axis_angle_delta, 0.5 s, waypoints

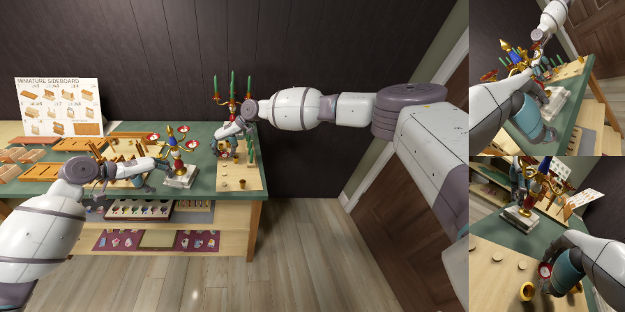R 840 -262 37, 2 3 -100, 54 84 4, 42, tips 22 27 153, 33 89 154, 9 89 155. L 769 40 42, 13 -34 -93, -29 89 -36, 61, tips 22 -17 153, 30 -99 155, 6 -99 154. Base. Head -24 40. Camera 217 -35 561, 70 -32 -64, -41 -91 0

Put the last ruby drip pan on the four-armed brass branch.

right position: 0.1 0.3 2.5; rotation: 0.03 0.99 -0.16 0.1; gripper: 2.7; thumb: 0.1 0.9 -0.1; index: -0.1 -0.5 -0.1; middle: 0.0 -0.5 -0.1
left position: 0.0 0.1 -1.6; rotation: 0.75 0.66 0.00 2.6; gripper: 4.6; thumb: 0.0 0.1 0.0; index: 0.0 0.0 0.0; middle: 0.0 0.9 0.1
